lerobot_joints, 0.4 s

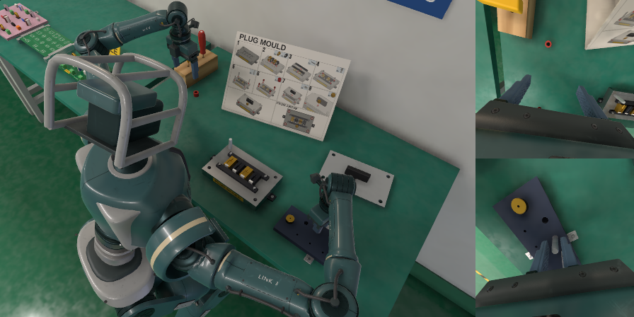R joints 111 64 -110 110 -81 86 -47, 423 -303 56, -1 0 -100, 100 2 -1, 24. L joints 138 75 -115 106 -73 106 43, 382 394 188, 3 0 -100, 22 -98 1, 90. Torso joints 259. Base. Camera -48 -517 944, 37 49 -79, 82 -57 2
{"right_j1.pos": 111.0, "right_j2.pos": 63.7, "right_j3.pos": -110.1, "right_j4.pos": 109.9, "right_j5.pos": -81.5, "right_j6.pos": 86.1, "right_j7.pos": -47.0, "right_grip.pos": 22, "left_j1.pos": 138.0, "left_j2.pos": 74.8, "left_j3.pos": -115.4, "left_j4.pos": 105.6, "left_j5.pos": -73.3, "left_j6.pos": 105.9, "left_j7.pos": 43.1, "left_grip.pos": 82, "t1.pos": 258.8, "forward.pos": 0.0, "left.pos": 0.0, "turn_left.pos": 0.0}

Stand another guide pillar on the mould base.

{"right_j1.pos": 111.1, "right_j2.pos": 63.7, "right_j3.pos": -110.1, "right_j4.pos": 110.0, "right_j5.pos": -81.4, "right_j6.pos": 86.2, "right_j7.pos": -47.0, "right_grip.pos": 0, "left_j1.pos": 138.0, "left_j2.pos": 74.8, "left_j3.pos": -115.4, "left_j4.pos": 105.6, "left_j5.pos": -73.3, "left_j6.pos": 105.9, "left_j7.pos": 43.1, "left_grip.pos": 82, "t1.pos": 258.8, "forward.pos": 0.0, "left.pos": 0.0, "turn_left.pos": 0.0}
